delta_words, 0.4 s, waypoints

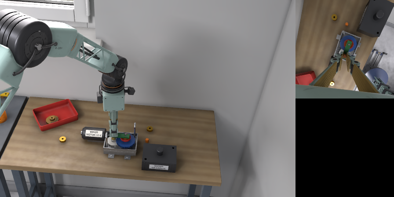R -89 1138 1108, 0 100 0, 15 0 -99, 15. Camera 1237, 3 65 76, 100 -5 0

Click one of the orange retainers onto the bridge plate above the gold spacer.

R down 11 close 15
